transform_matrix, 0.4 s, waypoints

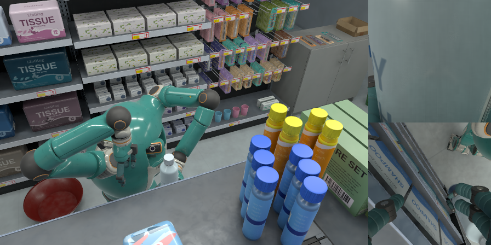R 199 -335 1293, -1 -2 -100, -27 96 -2, 64, tips 0 -41 145, 12 40 146, -12 40 146. L 299 -238 1078, 23 -97 1, -97 -23 4, 12, tips 0 18 142, 12 -10 143, -12 -12 144. Camera 641 -889 2078, -30 71 -64, 92 39 1
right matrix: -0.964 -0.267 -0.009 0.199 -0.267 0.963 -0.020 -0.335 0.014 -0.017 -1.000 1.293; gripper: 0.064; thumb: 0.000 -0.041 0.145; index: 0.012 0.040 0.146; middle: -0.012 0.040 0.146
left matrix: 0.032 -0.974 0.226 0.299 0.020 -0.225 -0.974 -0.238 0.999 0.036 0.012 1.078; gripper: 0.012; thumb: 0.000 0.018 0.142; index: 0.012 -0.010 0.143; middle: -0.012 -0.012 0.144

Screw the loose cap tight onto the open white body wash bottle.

right matrix: -0.962 -0.274 -0.007 0.190 -0.273 0.962 -0.027 -0.349 0.015 -0.024 -1.000 1.299; gripper: 0.065; thumb: 0.000 -0.042 0.145; middle: -0.012 0.040 0.147
left matrix: 0.034 -0.949 0.314 0.323 -0.002 -0.314 -0.949 -0.217 0.999 0.032 -0.012 1.188; gripper: 0.000; thumb: 0.000 -0.005 0.131; index: 0.012 0.001 0.139; middle: -0.012 -0.003 0.141
